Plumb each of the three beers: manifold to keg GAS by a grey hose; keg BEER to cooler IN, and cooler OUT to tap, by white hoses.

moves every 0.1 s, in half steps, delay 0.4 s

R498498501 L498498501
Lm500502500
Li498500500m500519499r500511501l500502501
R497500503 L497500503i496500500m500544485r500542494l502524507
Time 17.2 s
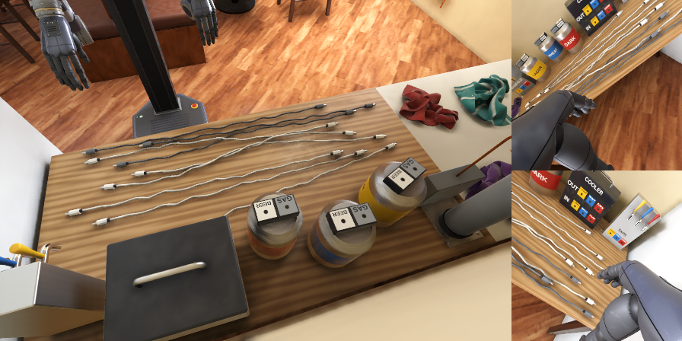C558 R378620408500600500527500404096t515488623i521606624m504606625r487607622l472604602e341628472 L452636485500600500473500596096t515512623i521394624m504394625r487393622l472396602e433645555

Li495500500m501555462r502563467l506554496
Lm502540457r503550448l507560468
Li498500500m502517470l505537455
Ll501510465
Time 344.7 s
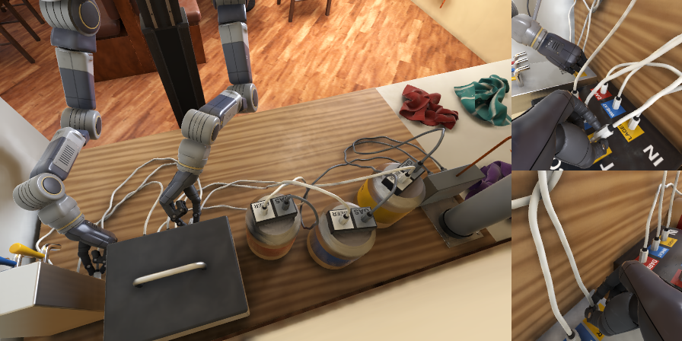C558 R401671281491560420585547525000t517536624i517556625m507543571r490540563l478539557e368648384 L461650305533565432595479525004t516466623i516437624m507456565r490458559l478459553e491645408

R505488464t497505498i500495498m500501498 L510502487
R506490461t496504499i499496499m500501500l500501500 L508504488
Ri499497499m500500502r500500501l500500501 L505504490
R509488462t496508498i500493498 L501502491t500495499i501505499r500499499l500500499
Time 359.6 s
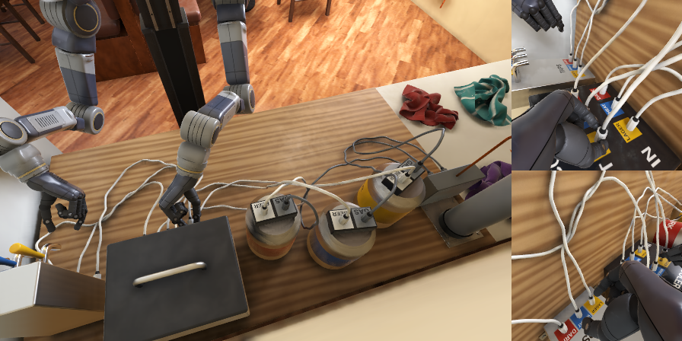C558 R383652304491559420585547525021t515522624i515572625m507543574r490541566l479539559e363653395 L461650304532572438595479525004t515467624i516440625m507455562r489456555l478458550e488642404

L500502500
L503504501
L508502503t500486496l500500501
L510498503
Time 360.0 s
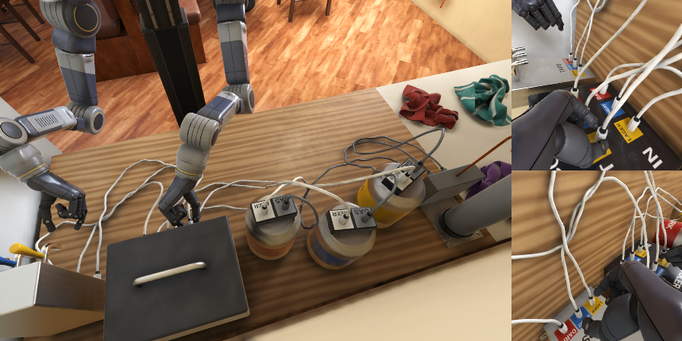C558 R383652304491559420585547525021t515522624i515572625m507543574r490541566l479539559e363653395 L461650303532572438595479525004t515467624i516440625m507455562r489456555l478458550e488642403

L510494503
L507490502500502500500
L502490499t502483494i503517493
L497492499t503480493i504520492
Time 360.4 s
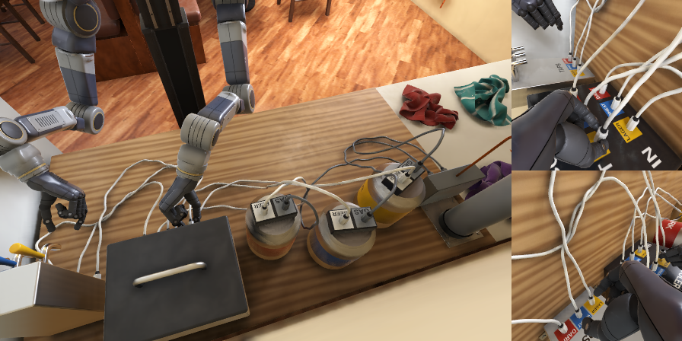C558 R383652304491559420585547525021t515522624i515572625m507543574r490541566l479539559e363653395 L462651303532572438595479525004t515467624i516440625m507455562r489456555l478458551e488642404

L495496498t503477491i504522490
L495500498t504474490i504525489
L496504500t502477491i500522490
L497508499501502502500t503475490i501524489
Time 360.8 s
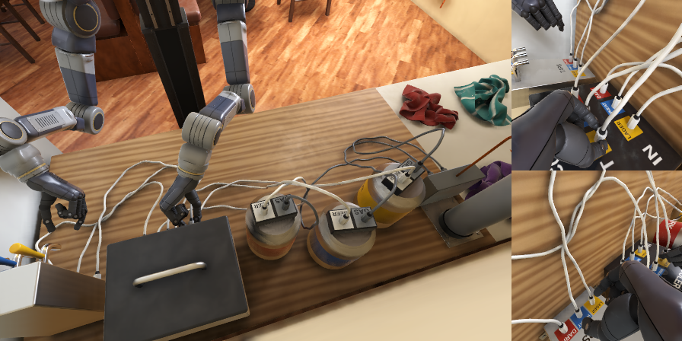C558 R383652304491559420585547525021t515522624i515572625m507543574r490541566l479539559e363653395 L462650303531572438595479524004t514467624i516441625m507455562r489456555l477458551e489641403

L502506499501504502500t503471488i500527487
R500500500 L503500497t504470486i496527486
L507496491500504500500i504527486
L508494488500506500500i505527487
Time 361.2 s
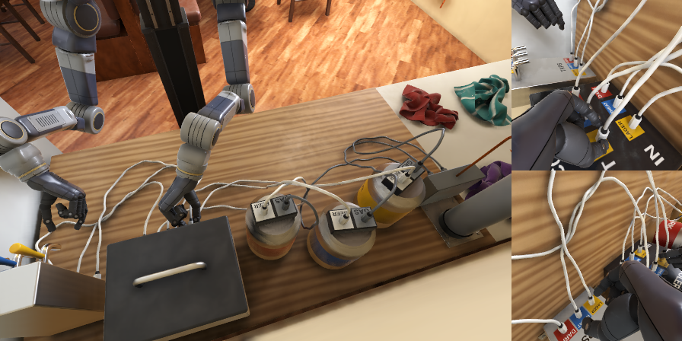C558 R384652304491559420585547525021t515522624i515572625m507543574r490541566l479539559e363653395 L462650302532572438595479524003t515467624i526443625m507455562r489456555l477458551e488641403

L510496487500506500500t504470487
L512496487
hold
L507496495
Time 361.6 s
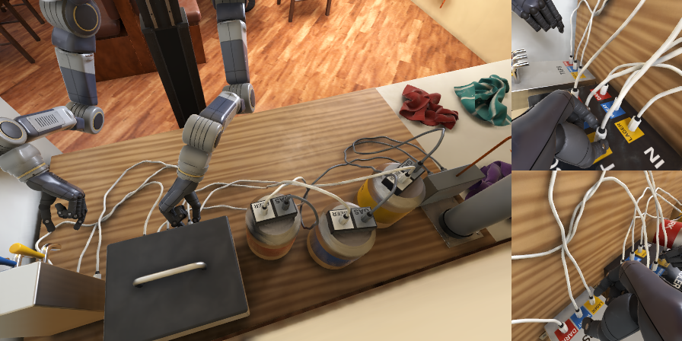C558 R383652304491559420585546525021t515522624i515572625m507543574r490541566l479539559e363653395 L461650302529573438596480521003t516466624i516442625m507455562r489456555l477458551e489641402

L506496498498496501500
L505498502498494501500
L505498502497496499500
hold
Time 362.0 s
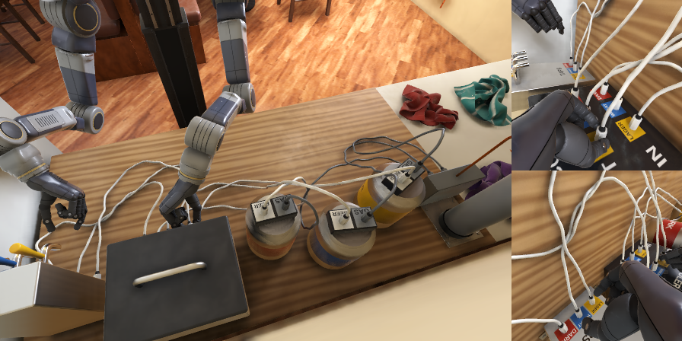C558 R383652304491559420585547525021t515522624i515572625m507543574r490541566l479539559e363653395 L462650301527573438596480518003t517466624i517441625m507455562r489456555l477458551e489639401

L504496500
hold
L501498504500500500500
hold
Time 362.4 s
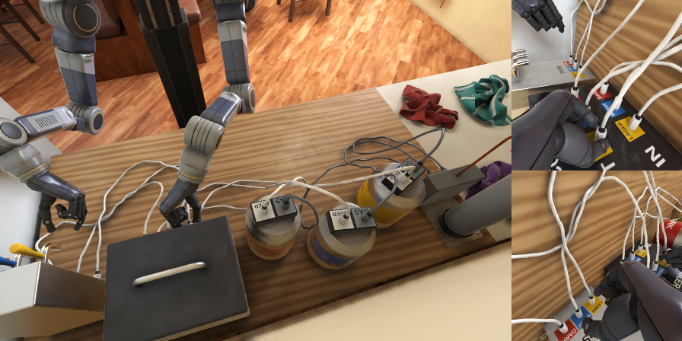C558 R383652304491559420585547525021t515522624i515572625m507543574r490541566l479539559e363653394 L462650302529573438596480520003t516466624i517441625m507455562r489456555l477458551e489640402

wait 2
L503498501497498499500t502475490i504525489
L505498502496498500500t501489497i502511497
L503498503493498498500t500501500i500499500
L503500503490498497500t500502500i499498500
L502500506488496498500t500503500i499497500
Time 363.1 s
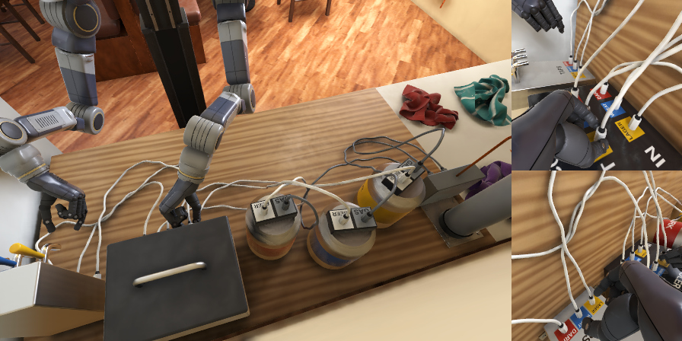C558 R383652304491559420585547525021t515522624i515572625m507543574r490541566l479539559e363653395 L462650302529573438596480520003t516466624i516441625m507455562r489456555l477458551e489640402

L499502509490496497500t500503500i500497500
L497500519493498498500t500504500i500496499m500501504r500502504l500501501
L494500528r500501504l501503503
L494500528i499498500m500500506r500501504l502503505
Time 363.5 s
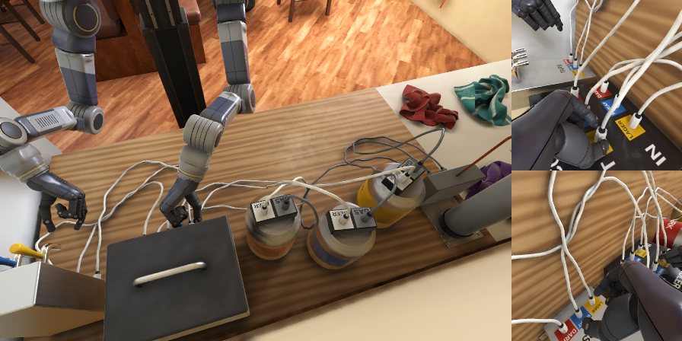C558 R383652304491559420585547525021t515522624i515572625m507543574r490541566l479539559e363653395 L462650302531569435595479523006t516468624i516439626m507455562r489456555l477458551e489642404

L496500523m500500506r501503504l501501504
L499500513m500500503r501502504l501500503
Lm500500502r500501505l500500502
L501498502m500500502l500500502
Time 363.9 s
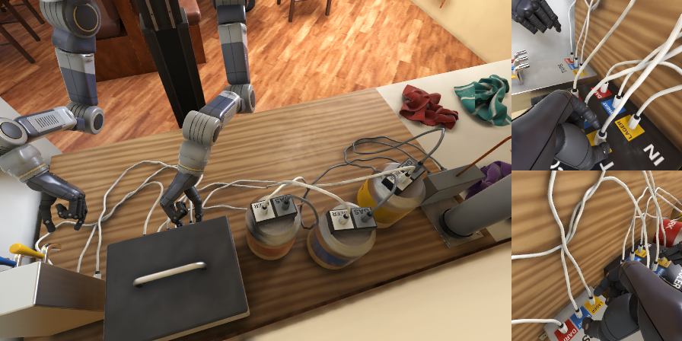C558 R383652304491559420585547525021t515522624i515572625m507543574r490541566l479539559e363653395 L461650305533565432595480526012t515472624i516435625m507456565r489458558l477459552e489646408

Lt500497500i500505500m500501504l500500503
Lt500496500
Li500506500
Lt500497500i501506500
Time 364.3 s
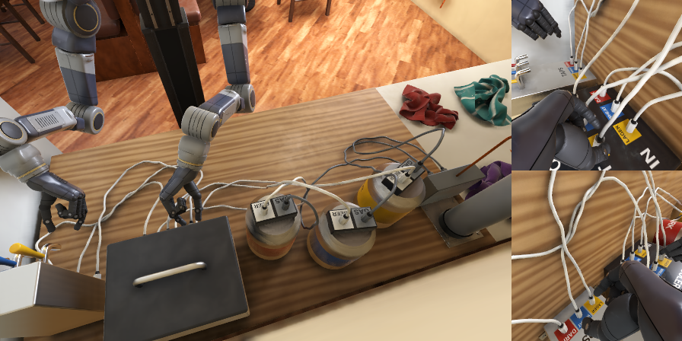C558 R383652304491559420585547525021t515522624i515572625m507543574r490541566l479539559e363653395 L461651308533566432595480526013t515473624i515433626m507456570r490460564l479461557e489647410

Lt500497500
Lt499497501
Lt500497501
Lt500499499i500503499
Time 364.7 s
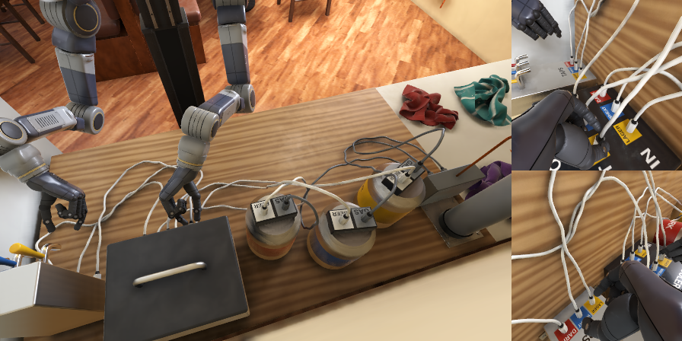C558 R383652304491559420585547525021t515522624i515572625m507543574r490541566l479539559e363653395 L460651308533566432595480526006t515469624i515438626m507457574r490460566l478461560e489647410

Lt500498500i499500500
L502498499
L503498497i500499500
L504498494
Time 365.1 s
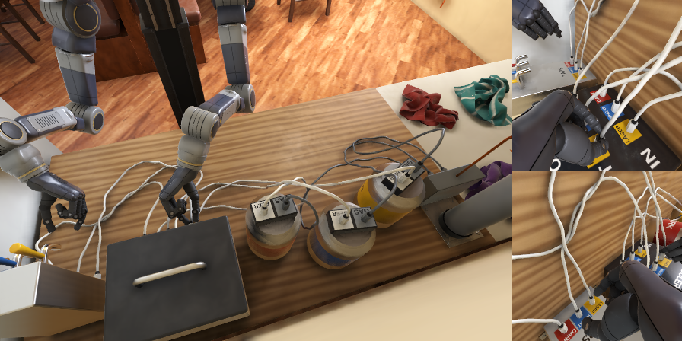C558 R383652304491559420585547525021t515522624i515572625m507543574r490541566l479539559e363653395 L460651308533566432595480526001t515466625i516443626m507457574r490460566l478461560e489647410

L505500490t500498499
L506498487
L509496484
L512496480t497498499
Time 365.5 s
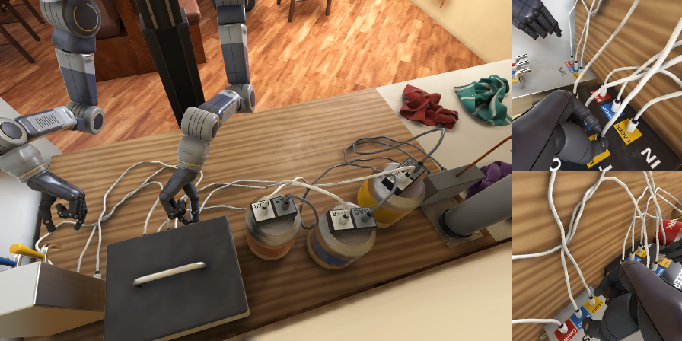C558 R383652304491559420585547525021t515522624i515572625m507543574r490541566l479539559e363653395 L461650307533566432595480526000t515465625i516442626m507457574r490460566l478461560e489647409

L513496480
L513498480i499501500
Lt494494498i501510497m500500499r500500499l501500499
Lt494493498m500500497r500500497l501500498
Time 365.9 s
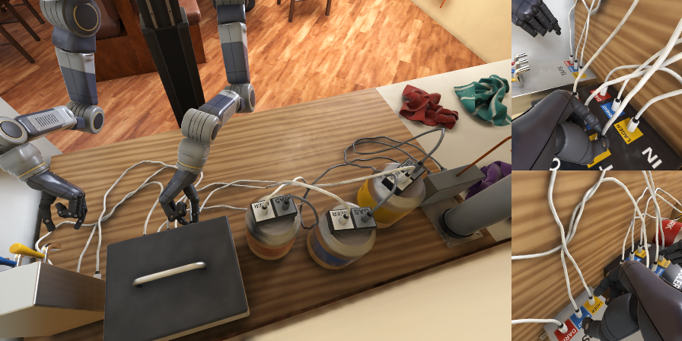C558 R383652304491559420585547525021t515522624i515572625m507543574r490541566l479539559e363653395 L461651306532566432595479525000t518465625i516442625m507457574r490460566l478461560e489646408

L508500488i502510497l501500497
Lm500500497r500500497
L513500484m500500497r500499498l500500498
L515498479
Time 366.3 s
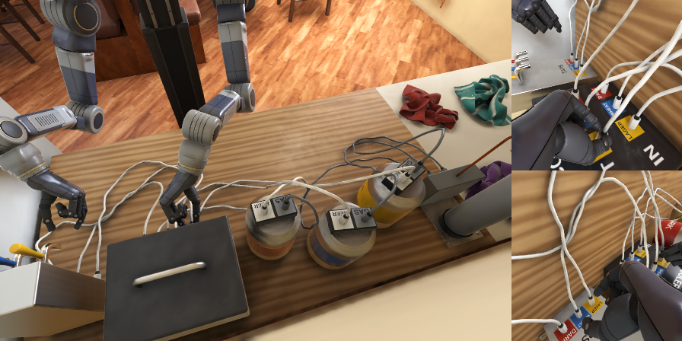C558 R383652304491559420585547525021t515522624i515572625m507543574r490541566l479539559e363653394 L461650305532566432595480525001t522464624i515439626m507457574r490460565l479461559e489645407

L518500476
L518502474
Lt498491498i501512496m500499498r500499498l500499498
L509504494t502490497i501513496
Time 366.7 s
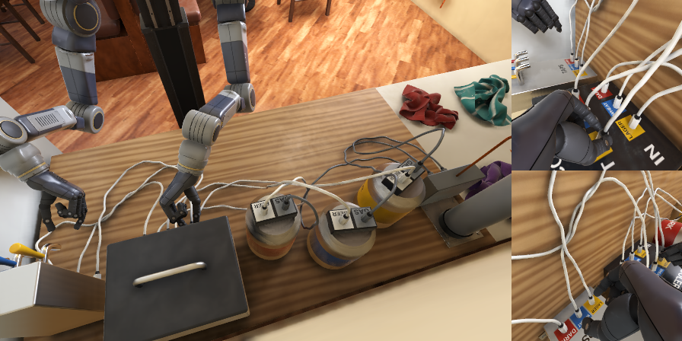C558 R383652304491559420585547525021t515522624i515572625m507543574r490541566l479539559e363653394 L462650304532566432595480525001t524464624i516439626m507457570r490459562l479460556e489644407

L507500497t504488497m500500497r500499497
L509498496t504487496i502514496m500500498l500499498
L512498497t504486496i503515495m500500498r500499498
L513500499t503486495i503517494m500499498r500499498l500499498
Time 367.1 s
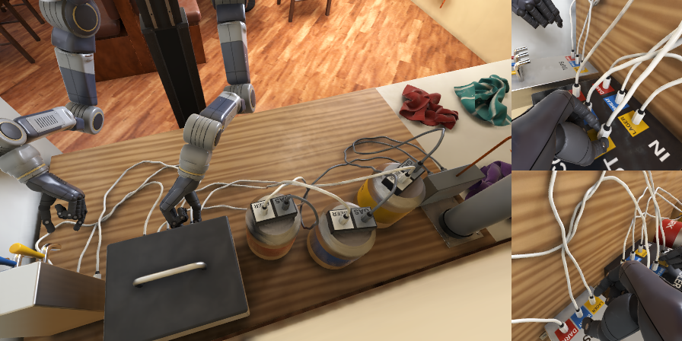C558 R383652304491559420585546525021t515522624i515572625m507543574r490541566l479539559e363653394 L462649301532566432595480525002t517465624i516439626m507456568r490459561l478460555e489643405

L513504499
L513506501t503489496i502516495m500500498r500500498
L511506500i502515495
Li502516495
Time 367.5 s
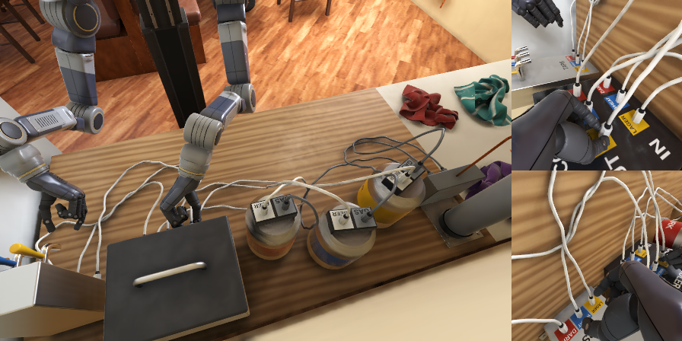C558 R383652304491559420585546525021t515522624i515572625m507543574r490541566l479539559e363653394 L463649301532566432595480525001t519463624i516439626m507456565r490457558l478459553e489643405

L508504499
hold
hold
L504504500t502495498i501508498
L500504504t500499500i500501500
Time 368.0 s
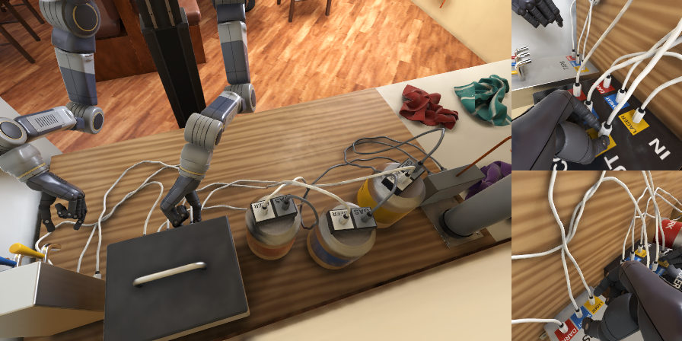C558 R383652304491559420585546525021t515522624i515572625m507543574r490541566l479539559e363653395 L463649301532565431595480525001t519462624i515438626m507455563r490457556l478458551e489643405

L498504505t500501500i500498500
L496506506t501502500i500497500
L497506510t501503500i500496500
L497506514t500506500i499495500m500500502r500501502l500500501
L497506519t498506499i500497499m500501505r500503503l501503503
L497504525t497505500i500500499m500501504r500502506l500501503
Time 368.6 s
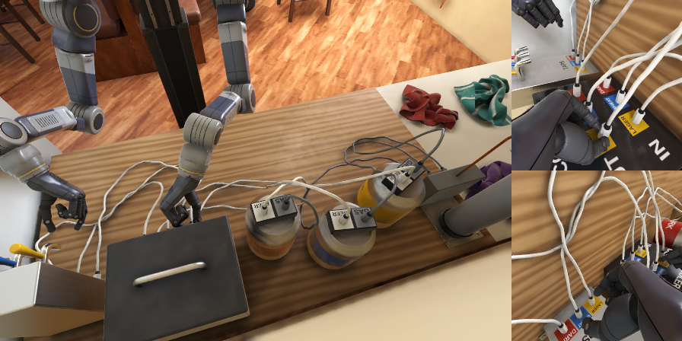C558 R384652304491559420585547525021t515522624i515572625m507543574r490541566l479539559e363653394 L463649301532565432595480525003t518464624i515437626m507455563r490457556l478458551e489643405

L498504527m499501507r500501504l501502504
L496504523r500500503l501501505
L499500513t499500500m500500505r500500502
Lr500500502l500500502
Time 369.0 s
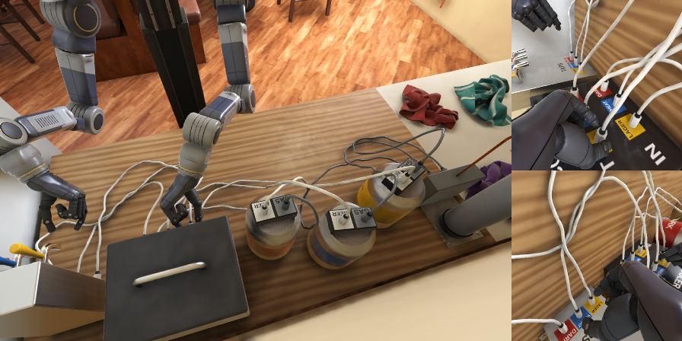C558 R383652304491559420585547525021t515522624i515572625m507543574r490541566l479539559e363653395 L462651303533566432595480525011t518471624i515432626m507456565r490459558l478459553e489645407

Lr500500502l500500501
Lt500496500i500505500m500499501r500500503l500500501
Lt500495500
Lt500495500i500506500
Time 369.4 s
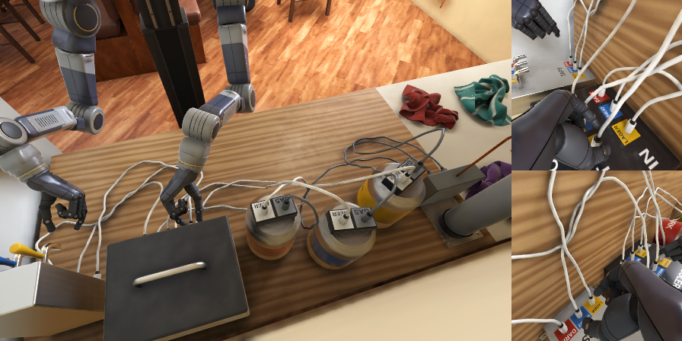C558 R383652304491559420585547525021t515522624i515572625m507543574r490541566l479539559e363653395 L461652307532566432595480525013t515473624i515433626m506457572r490460563l479461558e489647410

Lt500496500i501506500
Lt500496500i501506500
Lt500496500i501506500
Lt500496500i501506500
Lt500496500i500501500
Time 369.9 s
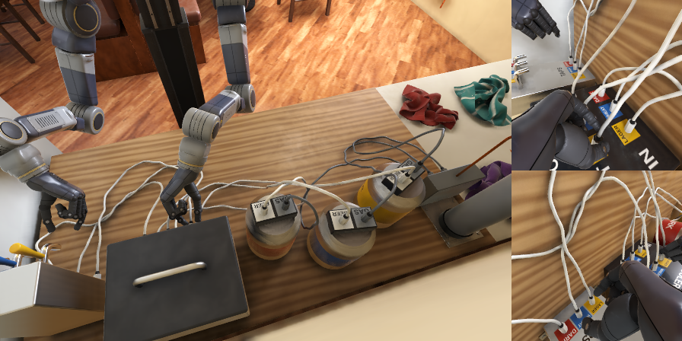C558 R383652304491559420585547525021t515522624i515572625m507543574r490541566l479539559e363653395 L461652307533566432595480526007t515469624i515438626m507456574r490460566l479461560e489647410

Lt500499500i500503499
Lt500491497i501512496m500500499r500500499l500500499
Lt501484494i503519493m500500497r500500497l501500497
Lt502479492i504523490
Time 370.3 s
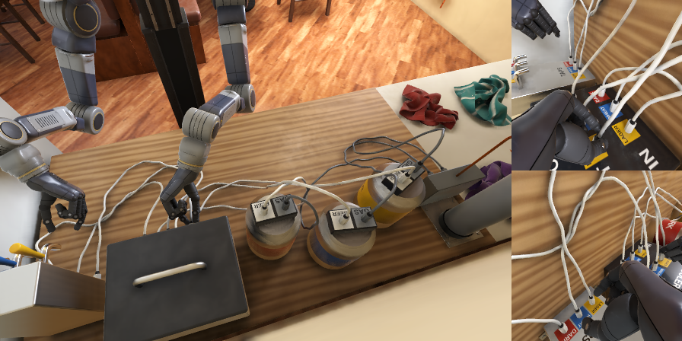C558 R383652304491559420585547525021t515522624i515572625m507543574r490541566l479539559e363653395 L461652307532566432595480525000t515464625i516444627m507456574r490460566l479461560e489647410

Lm500500497r500500497l501499497
Lm500500497r500500497l501500497
Lm500500497r500500497l500500498
Lm500500497r500500497l500500498
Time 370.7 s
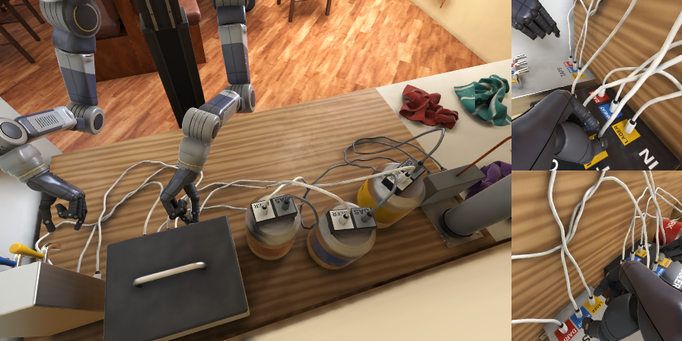C558 R383652304491559420585547525021t515522624i515572625m507543574r490541566l479539559e363653395 L461652307533566432595480525000t515463624i516446626m507456572r490460564l479461557e489647410

Lm500500497r500500497l500500498
hold
L499498503m500500497r500499498l500499498
L498494501
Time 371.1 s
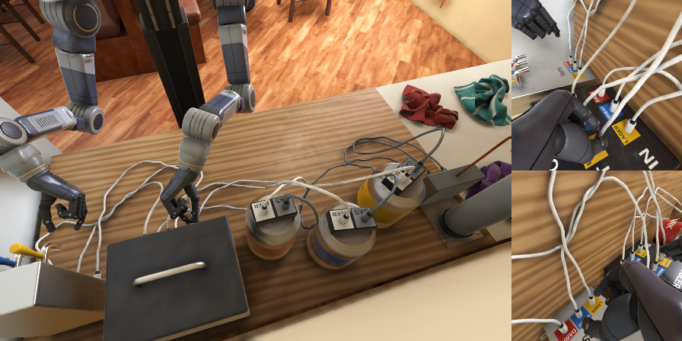C558 R383652304491559420585547525021t515522624i515572625m507543574r490541566l479539559e363653395 L461651307533566432595480526000t516463624i518446626m507456568r491460561l479461555e489647410

L499492498
L500492496m500499498r499499499l500499499
L503496492
L506496489
L509496484r500498499l500499500
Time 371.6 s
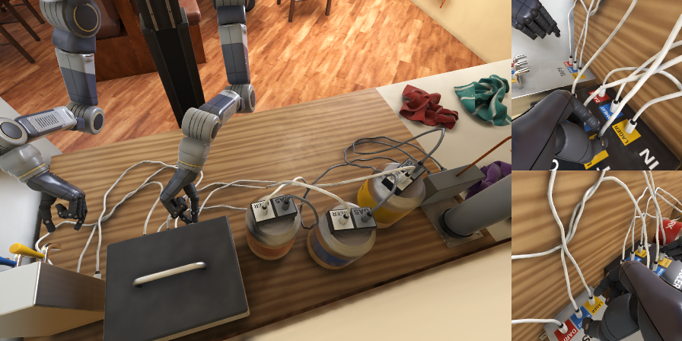C558 R383652304491559420585547525021t515522624i515572625m507543574r490541566l479539559e363653395 L460651307533566432595480526000t516463624i518446626m507456564r491460558l479460552e489647410

L513496478
L516496474
L516494476
L519492477
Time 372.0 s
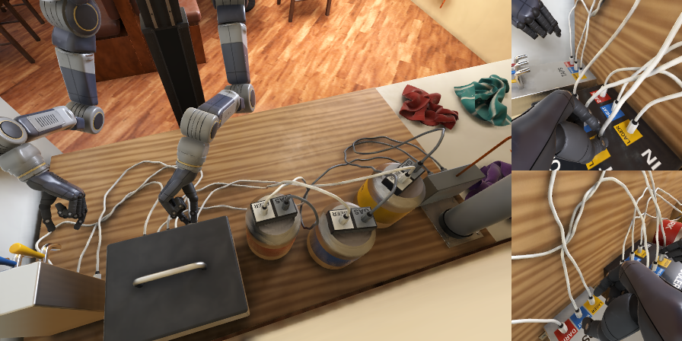C558 R383652304491559420585547525021t515522624i515572625m507543574r490541566l479539559e363653395 L460651307532566432595480525000t516463624i518447626m507455563r490459557l478459551e489646409

hold
L517492478
hold
hold
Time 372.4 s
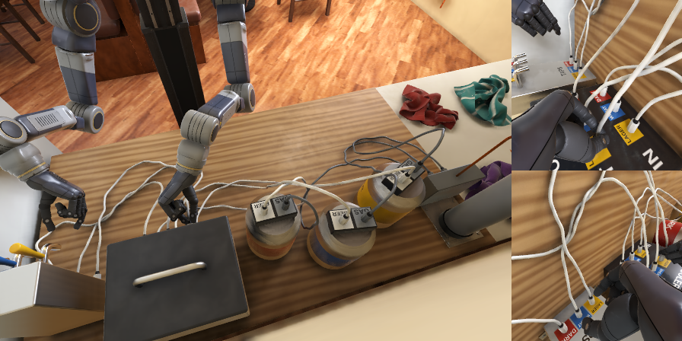C558 R383652304491559420585547525021t515522624i515572625m507543574r490541566l479539559e363653394 L460651305532567433595479524000t520461624i519451624m507455562r490457556l478458551e489645407

L517496478
L517498478
L518500480
L519500477
L521498477
L520494475i502515493
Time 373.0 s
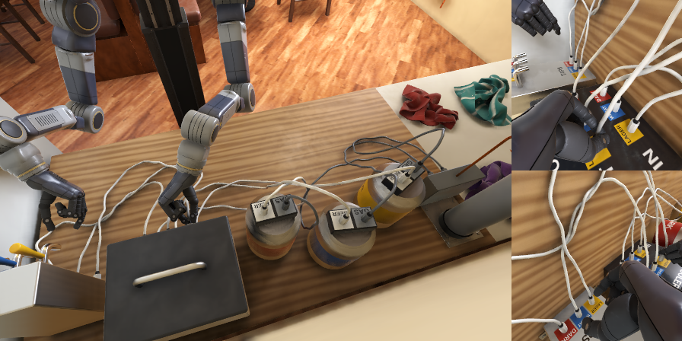C558 R383652304491559420585547525021t515522624i515572625m507543574r490541566l479539559e363653394 L460651305532567433595480524000t520460624i519451624m507455562r490457556l478458551e489645407

L515490479
L513484489
hold
hold
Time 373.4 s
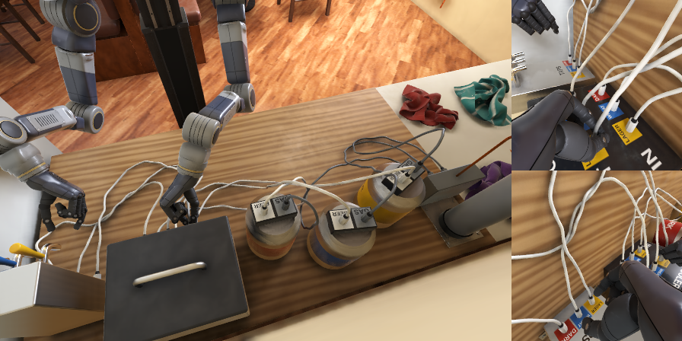C558 R383652304491559420585546525021t515522624i515572625m507543574r490541566l479539559e363653394 L462652304532567433595479525000t521459623i518451624m507455562r490457556l478458551e489645407

hold
hold
hold
L504486500t499492497i502510496
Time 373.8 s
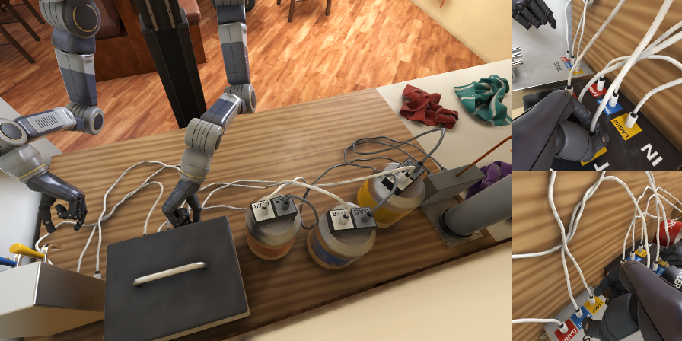C558 R383652304491559420585546525021t515522624i515572625m507543574r490541566l479539559e363653394 L463653301532566433595479525000t520458623i517449625m507455562r490457556l478458551e489644406

L501488502t500501500i500501500
L500490504t500502500i500499500
L498490505t500503500i500498500
L498490505t500503500i500498499
L498492507500500500500t498508500i498491499m500500502r500501502l500501501
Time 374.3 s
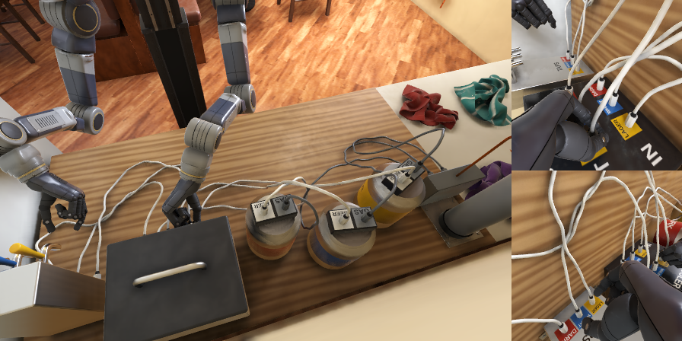C558 R383652304491559420585546525021t515522624i515572625m507543574r490541566l479539559e363653395 L463653301533566432594479525000t520459623i517448625m507455562r490457556l478458551e489644407

L499492509t496513501i498487499m500503504r500503503l500500503
L498494512t495512501i498487499m500500505r500502506l500501503
L496498517t496506501i499493500m500502505r500501504l501502506
L495500521t498500500i500500501m499500507
